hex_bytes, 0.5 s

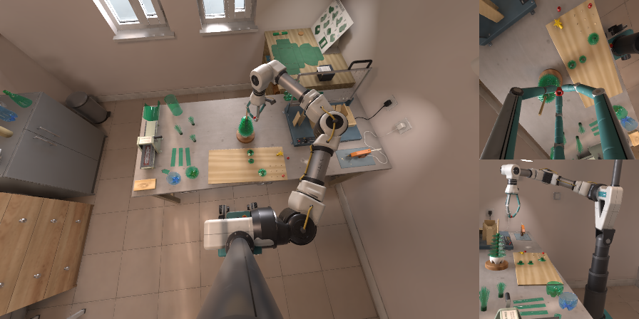R 91 811 596, 0 100 0, -81 0 -58, 13, tips 0 -12 199, 11 6 199, -12 7 199. Base. Camera 1155, 0 93 37, 100 0 0

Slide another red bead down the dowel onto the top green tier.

4837BA82E800800800FFF800800800800800800800800800800800800
